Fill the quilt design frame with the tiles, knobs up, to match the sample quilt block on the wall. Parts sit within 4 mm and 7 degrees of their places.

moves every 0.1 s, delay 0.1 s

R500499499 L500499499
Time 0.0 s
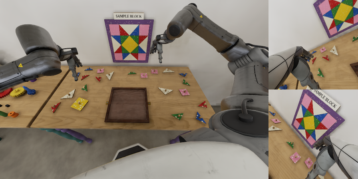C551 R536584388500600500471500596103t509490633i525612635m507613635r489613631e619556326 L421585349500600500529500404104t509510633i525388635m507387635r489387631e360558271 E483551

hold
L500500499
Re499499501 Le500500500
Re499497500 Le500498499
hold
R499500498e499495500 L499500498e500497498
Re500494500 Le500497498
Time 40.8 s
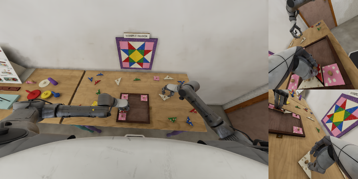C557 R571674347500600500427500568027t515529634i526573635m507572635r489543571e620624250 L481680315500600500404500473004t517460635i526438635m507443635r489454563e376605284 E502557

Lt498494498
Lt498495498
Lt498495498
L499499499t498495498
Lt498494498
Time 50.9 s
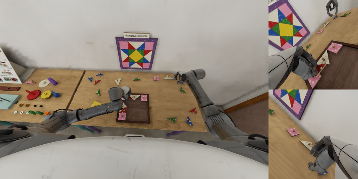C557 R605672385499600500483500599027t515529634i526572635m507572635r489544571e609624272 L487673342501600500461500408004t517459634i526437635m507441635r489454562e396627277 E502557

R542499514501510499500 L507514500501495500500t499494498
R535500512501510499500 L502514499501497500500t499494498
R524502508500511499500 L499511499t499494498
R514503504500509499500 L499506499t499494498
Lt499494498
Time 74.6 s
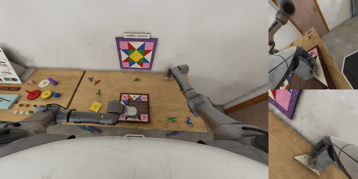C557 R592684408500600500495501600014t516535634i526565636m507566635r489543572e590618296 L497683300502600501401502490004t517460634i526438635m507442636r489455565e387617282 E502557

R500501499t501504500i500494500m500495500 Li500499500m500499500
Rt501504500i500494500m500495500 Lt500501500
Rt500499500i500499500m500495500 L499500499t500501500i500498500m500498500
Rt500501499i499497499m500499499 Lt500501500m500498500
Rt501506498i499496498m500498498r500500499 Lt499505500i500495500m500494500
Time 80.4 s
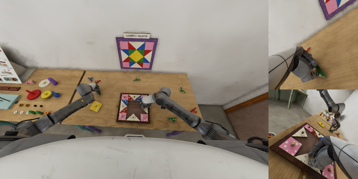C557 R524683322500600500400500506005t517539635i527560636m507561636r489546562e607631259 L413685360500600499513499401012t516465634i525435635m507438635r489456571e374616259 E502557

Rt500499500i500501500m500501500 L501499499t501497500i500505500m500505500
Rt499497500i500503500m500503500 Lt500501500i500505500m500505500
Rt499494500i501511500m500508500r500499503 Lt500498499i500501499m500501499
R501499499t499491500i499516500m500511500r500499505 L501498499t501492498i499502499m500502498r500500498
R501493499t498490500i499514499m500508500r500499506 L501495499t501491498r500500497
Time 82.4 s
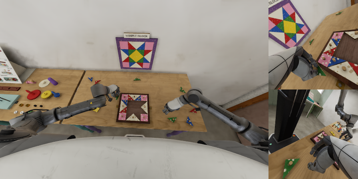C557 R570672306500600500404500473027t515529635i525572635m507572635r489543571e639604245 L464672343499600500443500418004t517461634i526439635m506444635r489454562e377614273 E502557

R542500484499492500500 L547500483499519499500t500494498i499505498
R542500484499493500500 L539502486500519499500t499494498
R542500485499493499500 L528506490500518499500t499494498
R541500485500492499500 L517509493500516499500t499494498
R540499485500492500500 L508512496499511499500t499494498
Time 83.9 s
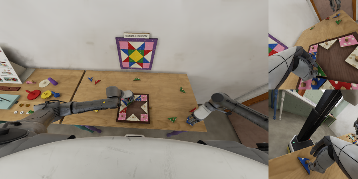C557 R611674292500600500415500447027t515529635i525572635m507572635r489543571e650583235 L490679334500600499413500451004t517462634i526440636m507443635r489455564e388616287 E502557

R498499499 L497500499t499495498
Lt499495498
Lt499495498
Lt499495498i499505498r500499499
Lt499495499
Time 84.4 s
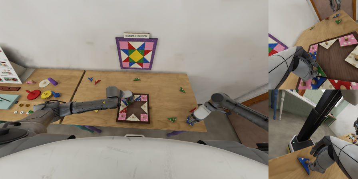C557 R610674292500600500415500447027t515529635i525572635m507572635r489543571e650583236 L489680334500600500413500451004t517461634i526439636m507443635r489455564e388616286 E502557

R499502499500499500500 L500500500500499500500t499495499
R498509499 L499502501500498500500t499496499i499504499
R498515499t501504500i500497500m500496500 L499504501501497500500t499496499r500501501
R498517499t501506500i500495500m500495500 L499506500t499496499
R499515499m500494500 L499505499t499496499
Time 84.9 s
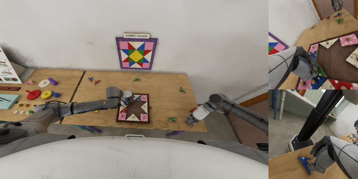C557 R610678292500600500416500446025t515530635i525571635m507571636r489543571e649586236 L489681335500600500414500448004t517462634i526440636m507443635r489455563e389617285 E502557

R499511500t501505500i500495500m500494500 L497503501t499496499e499496504
R500507500t501505500i500495500m500494500 L496502502t500498499i499502499e499495505
R499504499t501505500i500495500m500494500 L497501502t500499500i500499500e500498503
R499502499t501505500i500495500m500494500 L499501500t500501500m500499500e501501501
Rt500503500i500495500m500494500 Le501500501
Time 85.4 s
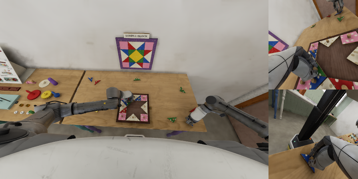C557 R610684292500600500416500446008t516538635i525563636m507562636r489543571e647591237 L488683336500600500415500448005t516462634i526439636m507443635r489455564e389617286 E502557

Rt500503499i500499499m499498499 Lt500501500i500499500m500498500
Rt501507498i499498499m499498498r500500499 L499499499t500501500m500498500
Rt501509497i499498499m499498498r500500497 Lt499505500i500495500m500494500
R499499499t501509497i499495498m500496498 Lt499508500i500492500m500488500r500501503
R499497499t500505499i500496499m500497499r500500497 L499496499t499508500i500491500m500488500r500501505
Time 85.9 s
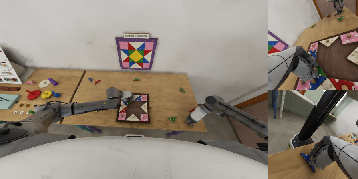C557 R610685292500600500416500446004t517540634i525562636m506559635r489543570e647591237 L488683336500600500415500448011t516465634i526436636m507440635r489455564e389617286 E502557

R499493499t500505499r500500497 L499489499t499504500r500501505
R497486499500502500500t500505499i499496499 L496482501500499500500t500501500i499498500r500500504
R494477499500506500500t500506498m500498499r500501498 L490477505t500499500
R487473501500509500500 L483477510
R476475502500510500500 L474482516500499500500
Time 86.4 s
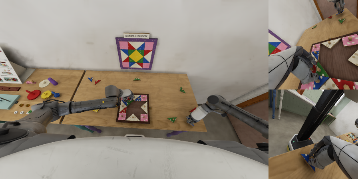C557 R609679292500600500414500449004t517540635i526562636m507558635r489544566e648587235 L486677337500600500415500447027t515472634i525428636m507428635r489456571e386614287 E502557

R464483503500511500500t500506498i499495498r500501499 L468490520
R453490504500511500500t500507498r500501498 L467495521500499499500
R447496505500511500500t500508498 L467499521500499499500
R446498506500511501500t500507498 L467500521
R446499505501511501500t500507498r500500499e484532503 L468500521500499500500
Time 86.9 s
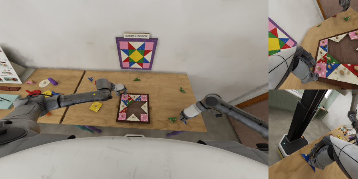C557 R590672295501600499406501467003t517540634i526562635m507558635r489545563e648589235 L471672347500600500416500446027t515471634i525428636m507428635r489456571e377602289 E502557

R446500505501510500500t500507498 L468500520
R446500505501510500500t500507498 L467500520500499500500
R445499505501511501500t500507498 L467499521500499500500
R445499505501511501500t500507498 L467500521500498500500
R446500505500511500500t500507497r500501499e467540506 L468499521
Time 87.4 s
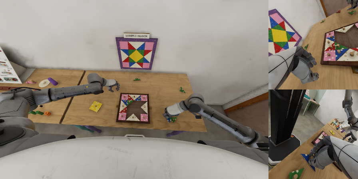C557 R562672298501600499401501486003t517540634i526562635m507558635r489545562e638606237 L455672358500600500417500444027t515471634i525428636m507428635r489456571e371591291 E502557

R446499505500511500500t500507497e463540505 L468499520
R446499504501511501500t500507498i499494498e460539505 L468499520
R447499505501510501500t500507498e457537505 L468499520500499501500
R447500505501510500500t499507498 L469499521500498501500
R447500505501511500500t499507498 L469499521
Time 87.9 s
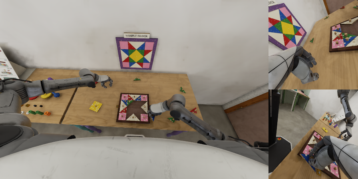C557 R533672301500600499400500506003t517540634i526561635m507558635r489546561e619627241 L438672370500600500418500443027t515471634i525428636m507428635r489456571e368581295 E502557

R446500504501511500500t499507498 L468500520500499500500
R447499504501511500500t499507498 L468499520
R447499505501510500500t499507498e444522503 L469499520500499500500
R450501504501510500500t499507498 L469498521
R456502503501511500500t499507498 L469499521500499501500
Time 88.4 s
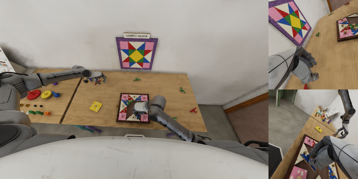C557 R505672304500600499403501526003t517540634i526561635m507558635r489546561e592641243 L421673381501600500419501441027t515471634i525428636m507428635r489456571e370577299 E502557

R466505502501511500500t499507498 L470499520500499501500
R477508501501510500500t499507498e474506494 L470499520501498501500
R487512500501508500500t499507498e491502499 L474500517
R495515500501506500500t499507498e502500502 L481503513500499501500
R500514499t499507498 L490503507
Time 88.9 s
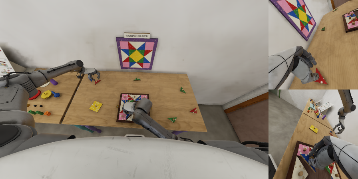C557 R489675306501600499410501543003t517540634i526561635m507558635r489546561e575645241 L405673392501600500420501440027t515471634i525428636m507428635r489456571e375581302 E502557

R501511499t499506498i498495498 L496501502
R501506498t499505499i498496499m500499500r500499501
Rt499505499i499496499r500499502
Rt499506499
Rt499506498
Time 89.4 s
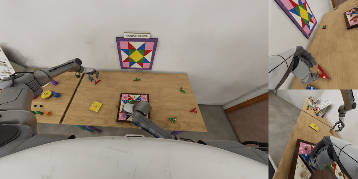C557 R488680306501600500411501545004t517540635i525562636m507558636r489545562e576645241 L402674394500600500421500439027t515471634i525428636m507428635r489456571e377583304 E502557

Rt499506498r500500501
Rt499505498
Rt499505498
R502500499t499505498 L502498499
Rt499505499 L503498499
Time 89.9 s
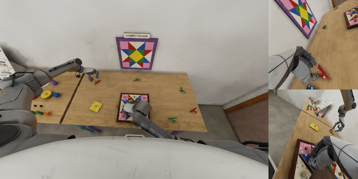C557 R488680306501600500411501545004t517540634i526562636m507558636r489545564e576645241 L402675394500600500421500439027t515471634i525428636m507428635r489456571e377583304 E502557

Rt499505499
Rt499505499
R501499499t499506498 L501498499
Rt499506498
R502500499500504500500t499505498 L501503499
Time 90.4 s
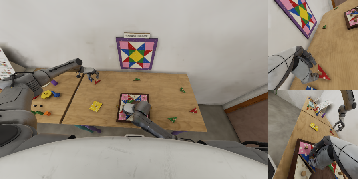C557 R488680306501600500411501545004t517540635i526561636m507558636r489545564e576645241 L402674394500600500421500439027t515471634i525428636m507428635r489456571e377583304 E502557

R503502499500509500500t499505499 L501510499500499500500t500499500i500502500m500501500
R502504499500508500500t499505499 L500515498t501495500i500506500m500505500
R501505499t499506498 L501516498t501495500i500506500
R500505497t499506498 L501515498t501495500i500506500m500505500
R500504495t499505499i499496499e505499503 L502511499t501496500i500506500m500505500
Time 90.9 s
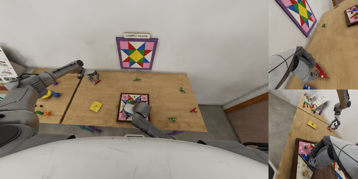C557 R489681306500600500415501553004t517540635i526561636m507558636r489545564e574646237 L402680394500600500421500439019t516467634i525433636m507432635r489456571e381587305 E502557

R500502495t499502500i500498500m500499500e506499505 L501506499t501496500i500506500m500505500
Rt500499500i500501500m500501500 L501503499t501496500i500507499m500505500
R500500499 Lt501496500i500507499m500505500
Rt500499500m500501500 Lt500501500i500502500m500506500
Rt500499500i500501500m500502500 Lt500496499i499501500m499502499
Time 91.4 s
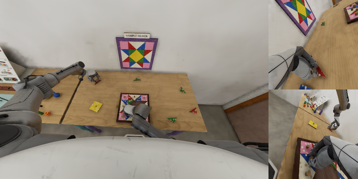C557 R488683305501600500415501553006t516538635i526563636m507559636r489545564e575645237 L402684394500600500421500439006t516462635i526442636m507439636r489456571e383590306 E502557

Rt500498500i500503500m500503500 Lt501492498i499502499m499502498r500500497
Rt499495500i500506500m500508500r500499501 Lt501493498m500500498
R501499499t499492500i500508500m500510500r500499504 Lt501493498i500503499m500503499r500500497
R501494499i500507500m500509500r500499505 L501495498i500504499m500504499r500500497
R502487499500501501500r500499505 L502491498t500495499
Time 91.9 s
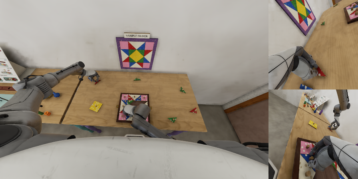C557 R488683305501600500415501553018t516533635i526569636m507567636r489544566e575645237 L402684394500600500421500439005t517461634i526442636m507439635r489456568e384590306 E502557

R507480499500505501500 L503482497500501500500e492488500
R514476499500510500500r500500502 L507474496t500494498r500499499e487482498
R526478500500513500500 L514472492500501500500e483479495
R538484501500513500500 L524476486500502500500
R546492503500513499500 L535483481t500493498m500504498r500500499
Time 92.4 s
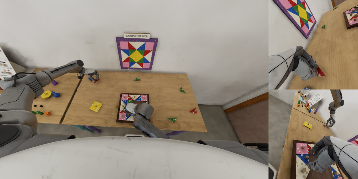C557 R494674305500600500422500563027t515529635i526573636m507572636r489544571e576646232 L405676393500600500420500440004t517461634i526443636m507439636r489455565e377583303 E502557

R548498503500514499500 L544491477t500493498
R547500503500514499500 L548497474500501499500t501492498r500499498
R546500502500513500500 L548499474500502499500t501492498
R546500502500513499500 L547499474t501492498i498503499r500499498e501499502
R546500502501514499500 L548499474500501499500t500492498m499505498e502506500
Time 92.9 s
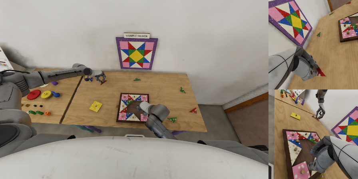C557 R518672307499600499440500580027t515529635i526573636m507572636r489544571e586643221 L426671382500600500419500442004t517461634i526443636m507439636r489455563e371576301 E502557

R546500502501514499500 L548499474500501499500
R547500502500513499500 L548500474500501500500
R547500502500513500500 L547499475500501500500
R547501502500514500500 L547499475500502499500
R546500503501514499500 L547499475t500493498i499505498
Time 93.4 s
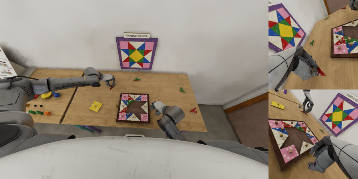C557 R542672308499600499461500592027t515529635i526573636m507572636r489544571e593638211 L451671369500600500418500443004t517461634i525442636m506440636r489454562e373584299 E502557

R546500503501513499500 L547500474501501500500t500495498i500503498m500503498
R546500502500513499500 L547500474501501500500t500494498m500504498r500500501
R546500502500514499500 L547499475500501500500t500493498i499503499
R546500502500514499500 L547499475500502500500t500492498i499504499
R545500502500514499500 L546500474t500494498i499503499
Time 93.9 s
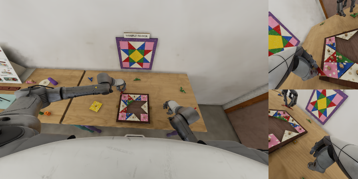C557 R566672310499600500485500599027t515529635i526573636m507572636r489544571e598634204 L475671356500600500417500445004t517461634i526443635m506440635r489454563e381599298 E502557

R545500502500513499500 L546500474t499494498
R545500502500513499500 L547499475500502499500t499494498
R546500502501514499500 L547499474t499495499m500503499r500501501
R545500502501514499500 L546499475500501500500t499495499
R545500502500514499500 L542500477500501500500t499494499e533517503
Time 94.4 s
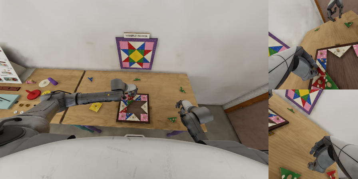C557 R590672312499600500510500599027t515529635i526573636m507572636r489544571e601632201 L500671343501600500415500447004t517461634i526443635m506440635r489454563e396612298 E502557

R545500502500513499500 L537502480501502500500t499494498e530513503
R545499503500513499500 L528505484t499494498
R544499503500514499500 L519508488500501500500t499494498
R543499502500514499500 L509512493500501500500t499495498
R541500502500513499500 L503514497t499495498
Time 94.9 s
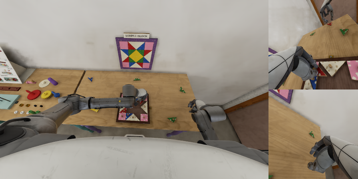C557 R615673314499600500534501594027t515529635i526573636m507572636r489544571e603631203 L517673334500600500414500449004t517461634i526443635m506439636r489455564e410620299 E502557

R532502501500513499500 L500512499500501499500t499495498
R521504501500512499500 L499509499t499494499
R510503500500508499500 Lt499494499
Lt499494499
L499499499t499494498
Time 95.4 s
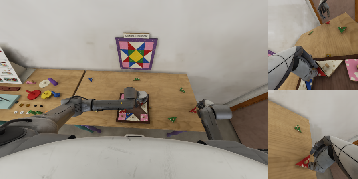C557 R630674315499600499553501585027t515529635i526573636m507572636r489544571e602633207 L518679333500600500413500450004t517461634i526443635m506439636r489455564e411622297 E502557

Lt499494498
Lt498495498
Lt498495498m500504498
Lt498494498
R498498500 L497500499t498494499
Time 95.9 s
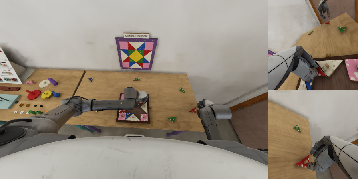C557 R630674315500600499554501584027t515529635i526573636m507572636r489544571e602633207 L518679333500600500413500450004t517461634i526443635m506440636r489455564e411622297 E502557

Lt498494499
R498499499 Lt498494499
Lt498494498
R499499499 Lt498494498
R499500499 L499500499500501500500t498494498
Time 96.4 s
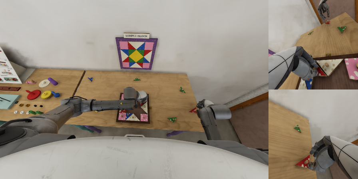C557 R630674315500600500554501584027t515529635i526573636m507572636r489544571e602633207 L518679333500600500413500450004t517461635i526443635m507440635r489455564e411622296 E502557

R499507500501500500500 L500502499500505500500t498494498
R498514500t501504500i499496500m500497500 L500504499500507500500t498494499i500502500
R499517500t501507500i499493500m500494500 L500505499500505500500t498494499
R499516499 L500505499500502500500t498494498
R499513499t501506500i500493500m500494500 L502504500t498494498m500503499
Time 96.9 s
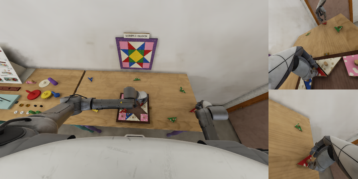C557 R629679315500600500554500584020t516533635i525569636m507569636r489544571e600634207 L518681333500600500410500456004t517461635i526443636m507440635r489455564e411621298 E502557

R499509499t501505500i500493500m500494500 L503503501t499496498m500502499
R499506499t501505500i500493500m500494500 L503501501t500499500i500501500m500501500
R499503499t501506499i500493499m500494499 L501500500t500500501i500499500m500500499
Rt500503499i500497499m500498499 L499500499t500500501m500499500
Rt501508497i499497498m500497498r500500498 Lt500500499i500498500m500498500
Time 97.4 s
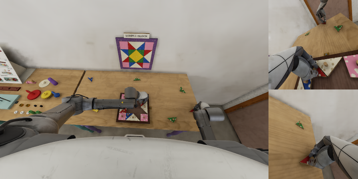C557 R629684315500600500553500584005t517539635i526560636m507561636r489544571e598635207 L520683333500600500410500457006t516463635i526443636m507440636r489455564e413621299 E502557

Rt501509497r500500497 Lt500500499i500498500m500498500
Rt501508497r500500497 Lt500503499i500496500m500496500
Rt500507498i499496499m500496498r500500497 Lt499506499i500491500m500494500r500501503
R499498499t500506498r500500497 L499498499t499508500i500488500m500491500r500501505
R499495499 L499492499t499506500i500490500m500493500r500501505
